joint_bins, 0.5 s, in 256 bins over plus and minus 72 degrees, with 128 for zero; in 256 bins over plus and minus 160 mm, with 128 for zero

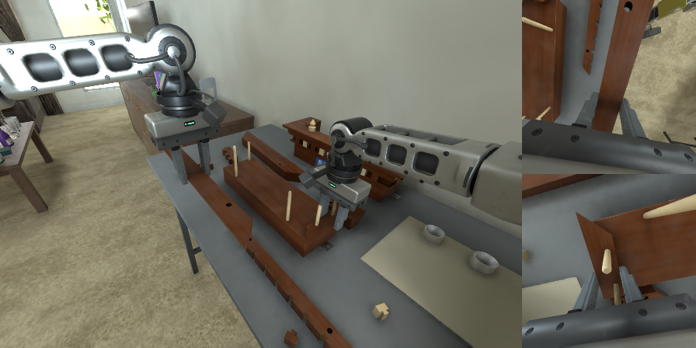R joints 94 -6 -105 47 -76 81 -99, 536 41 876, -1 1 -100, 50 87 0, 35. L joints 127 63 -113 108 -71 95 -77, 400 300 1015, 0 0 -100, -87 49 0, 35. Torso joints 353. Base. Head 24 33. Camera 121 36 1247, 77 34 -54, 41 -91 0

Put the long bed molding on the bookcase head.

129 128 129 127 129 130 128 111 122 119 129 118 127 124 126 0 128 128 128 128 128 128
